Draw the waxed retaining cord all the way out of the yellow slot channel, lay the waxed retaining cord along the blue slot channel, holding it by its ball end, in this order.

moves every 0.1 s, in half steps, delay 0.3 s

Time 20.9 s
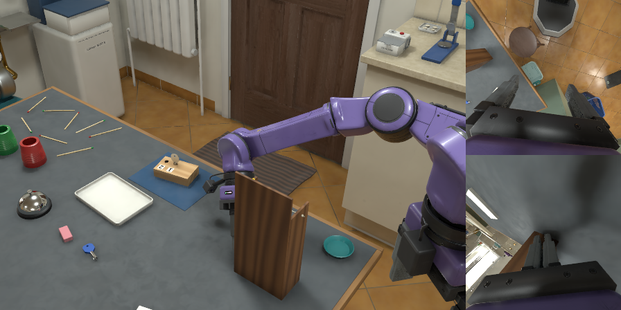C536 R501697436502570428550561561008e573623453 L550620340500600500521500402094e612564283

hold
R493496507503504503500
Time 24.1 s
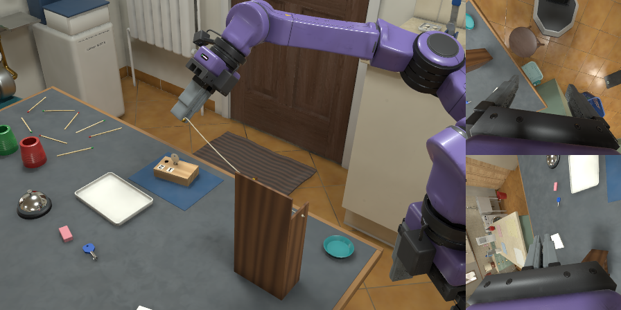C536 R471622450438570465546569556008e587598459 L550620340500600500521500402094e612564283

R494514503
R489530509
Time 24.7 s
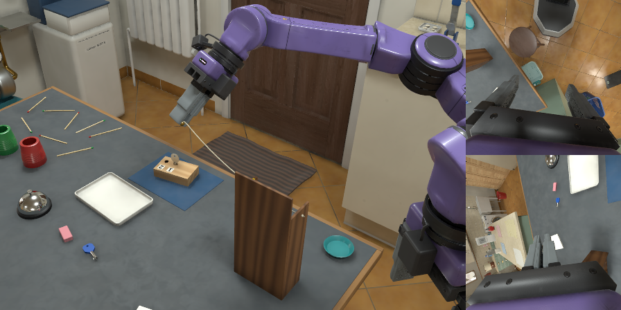C536 R470626451438570464546569556008e586599458 L550620340500600500521500402094e612564283

R487570510499502501500
R489572506
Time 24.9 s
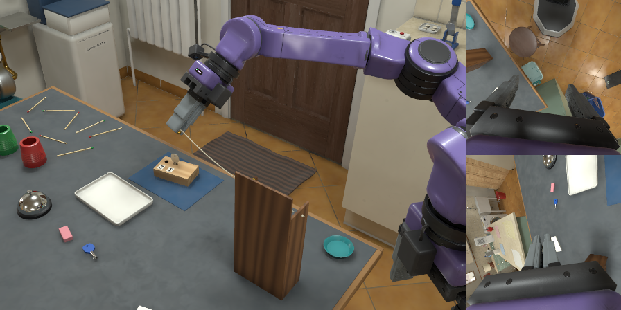C536 R468632452438570464546569556008e584601458 L550620340500600500521500402094e612564283

R493572504
R494570503
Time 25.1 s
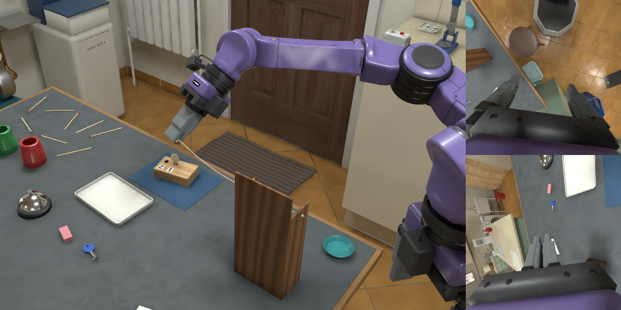C536 R466639454438570464546569556008e583603458 L550620340500600500521500402094e612564283

R499556501
R500542500
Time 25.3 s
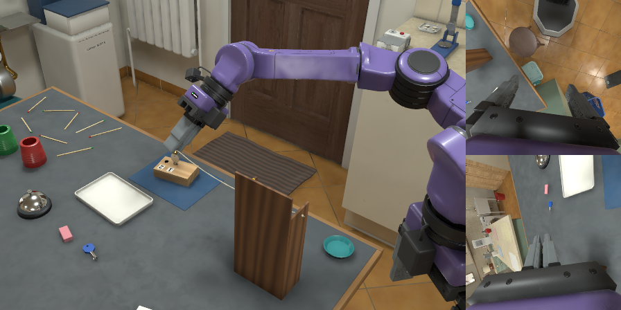C536 R465646454437569464546570555008e582606458 L550620340500600500521500402094e612564283

R501520499
hold
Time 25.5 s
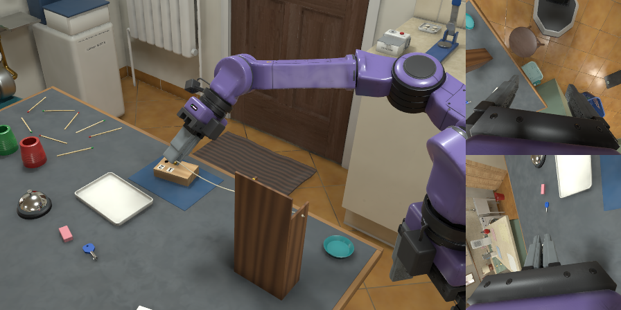C536 R465652454437569464546570555008e582609459 L550620340500600500521500402094e612564283

hold
hold
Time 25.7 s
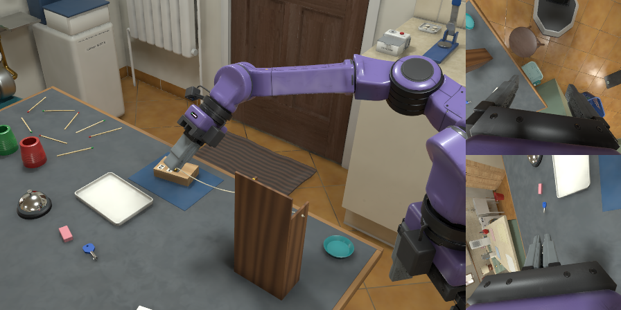C536 R465656454437569464546570555008e582610459 L550620340500600500521500402094e612564283

hold
R503516500
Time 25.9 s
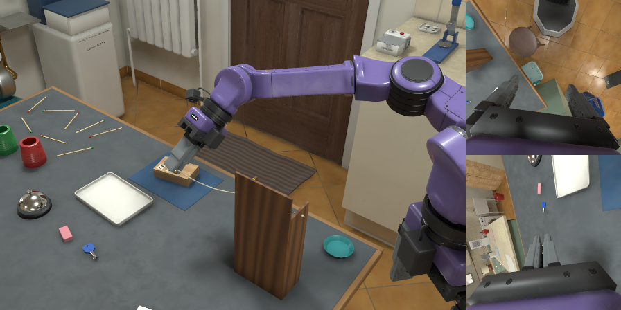C536 R465656454437569465546570555008e582611459 L550620340500600500521500402094e612564283

R507536499499498499500
R517566497496492493500
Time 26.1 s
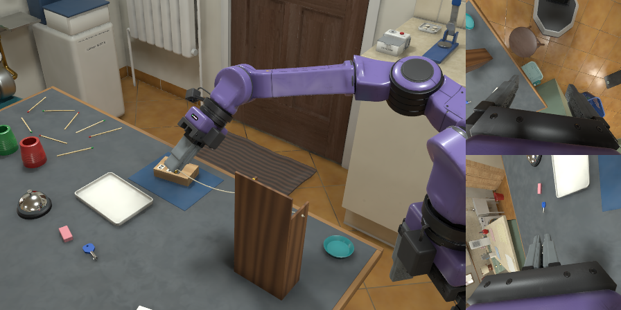C536 R465656454437569465546570555008e582611459 L550620340500600500521500402094e612564283

R527588490493488487500
R540602483491482483500
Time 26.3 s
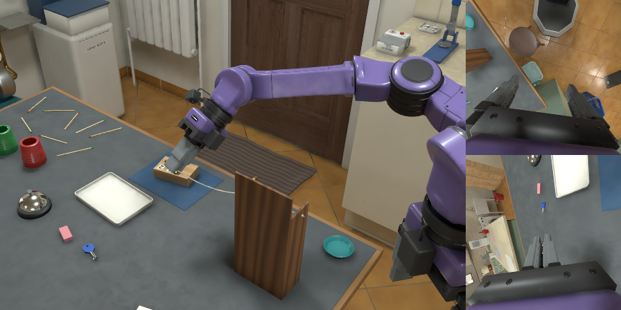C536 R465659454438569464546570555008e582612459 L550620340500600500521500402094e612564283

R548600474489478480500
R558590467486476475500
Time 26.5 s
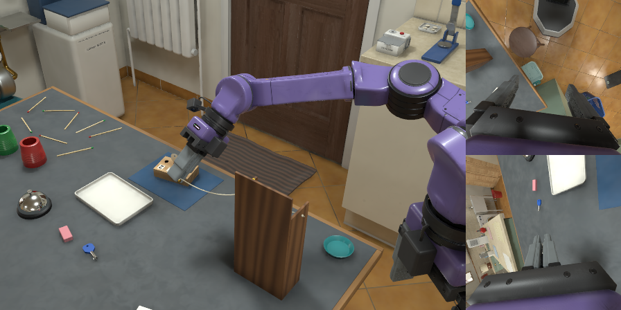C536 R467664454440570462546569556008e581613459 L550620340500600500521500402094e612564283

R562578460484474473500
R564566456486474472500
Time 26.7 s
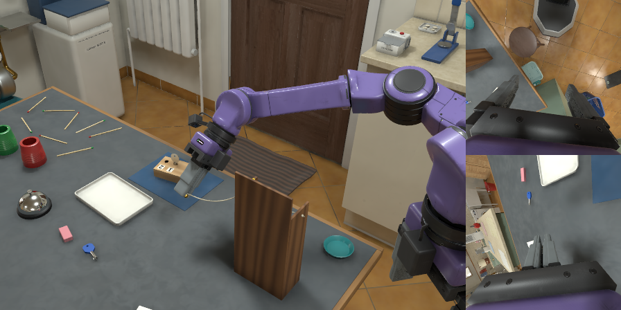C536 R470674452447572456547568556008e580616459 L550620340500600500521500402094e612564283

R562554455486472472500
R562542455486472472500
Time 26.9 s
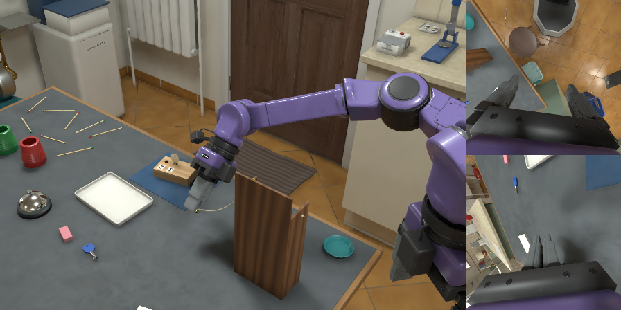C536 R476682449456574449548567557008e579619459 L550620340500600500521500402094e612564283

R562534455484472473500
R559524455486474475500
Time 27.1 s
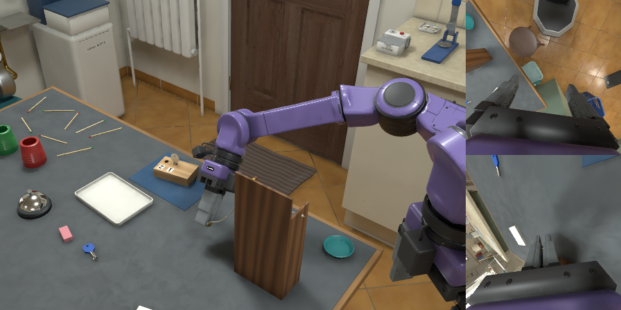C536 R482689445468575442549566558008e578621457 L550620340500600500521500402094e612564283

R552518459487476476500
R540512469490482482500
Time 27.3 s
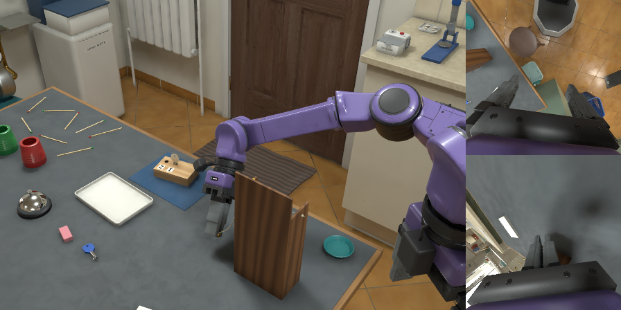C536 R487692441480574436549564559008e576623456 L550620340500600500521500402094e612564283

R527508479493488487500
R513502487496492493500
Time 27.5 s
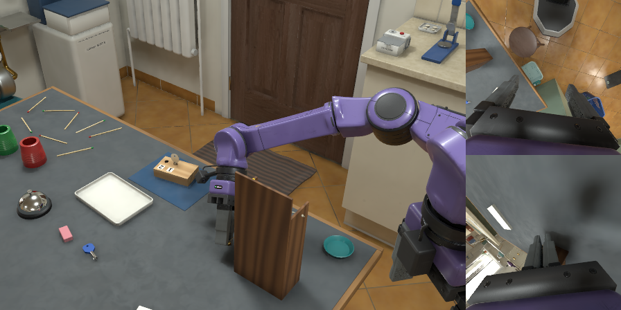C536 R493695436491572432549563560008e574624454 L550620340500600500521500402094e612564283

R506500494
hold
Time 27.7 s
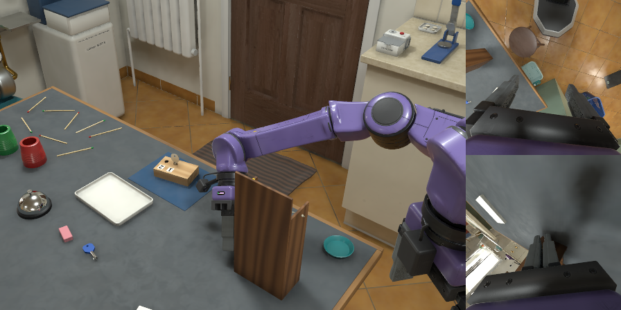C536 R496696434499570429549562561008e572626452 L550620340500600500521500402094e612564283

hold
hold
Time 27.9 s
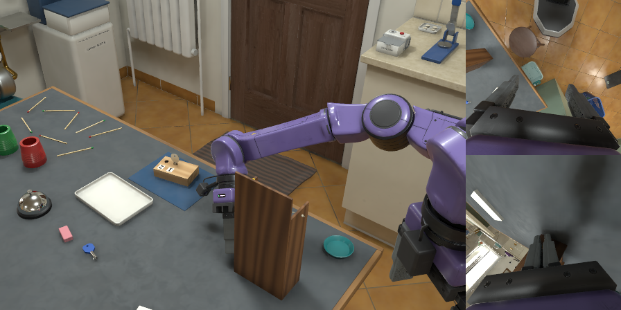C536 R497696433502569428549562561008e571626451 L550620340500600500521500402094e612564283

hold
hold
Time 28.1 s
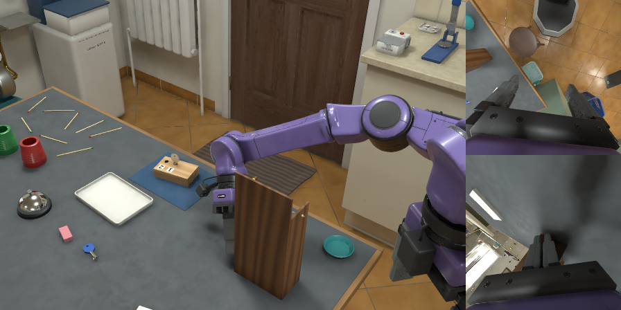C536 R498696433502569428549562561008e571626451 L550620340500600500521500402094e612564283

hold
hold
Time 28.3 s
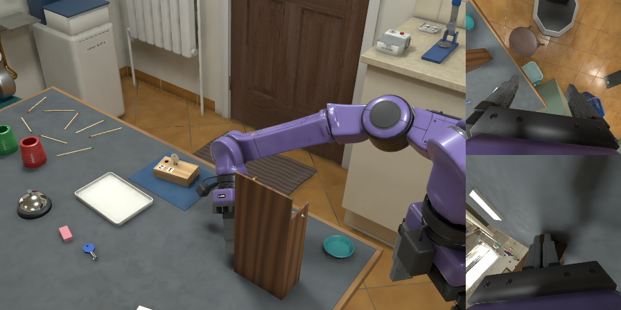C536 R498696433502569428549562561008e571626451 L550620340500600500521500402094e612564283

hold
R500500500500500500511
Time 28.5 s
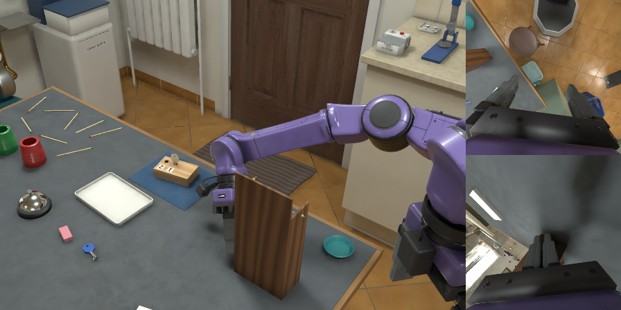C536 R498696433502569428549562561008e571626451 L550620340500600500521500402094e612564283

hold
hold
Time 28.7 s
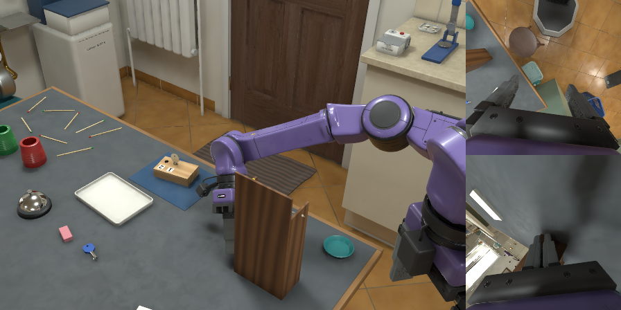C536 R498696433502569428549562561008e571626451 L550620340500600500521500402094e612564283

hold
R499496504501502501503
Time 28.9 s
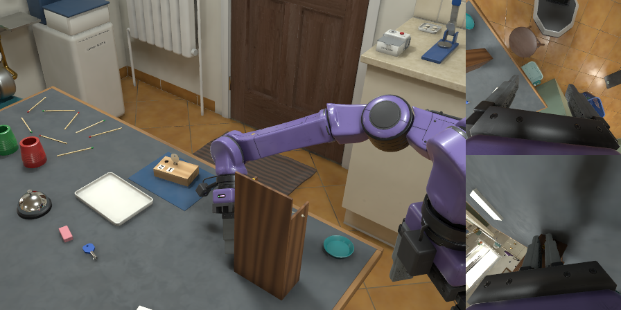C536 R498696433502569428549562561019e571626451 L550620340500600500521500402094e612564283

R496490513503504503500
R490478530507508507508
